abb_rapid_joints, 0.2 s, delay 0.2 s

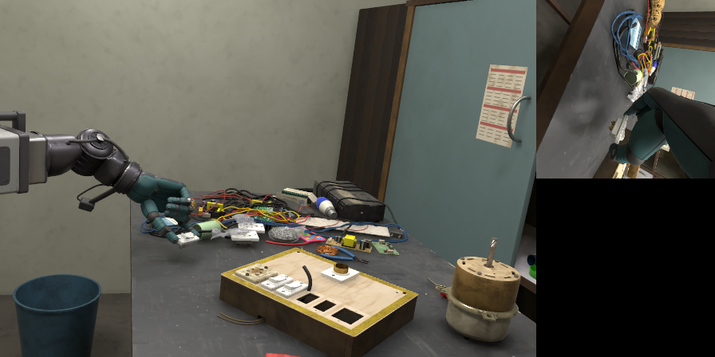R joints 8 89 16 -46 -49 -15, 640 -223 810, -4 -81 -58, 99 3 -12, 28, tips 15 12 122, 15 78 123, 7 32 70, -8 29 65, -16 31 56. Torso joints 457. Camera -120 -817 1158, 85 48 -23, 51 -86 10
MoveAbsJ [8.5,89.3,16.0,-45.7,-49.0,-14.7], vmax, fine, tool0;
g_MoveTo 28.1;
Set_thumb [15.1,11.9,122.4];
Set_index [15.4,77.9,123.3];
Set_middle [6.6,32.2,69.6];
Set_ring [-7.5,28.7,64.5];
Set_little [-16.5,31.3,56.2];
Set_torso [457.0];

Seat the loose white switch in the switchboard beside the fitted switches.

MoveAbsJ [2.7,82.6,35.6,-71.7,-57.1,8.0], vmax, fine, tool0;
g_MoveTo 12.9;
Set_thumb [16.1,25.1,120.3];
Set_index [16.5,63.6,122.2];
Set_middle [6.6,31.8,70.3];
Set_ring [-7.8,28.9,63.8];
Set_little [-15.9,31.3,56.5];
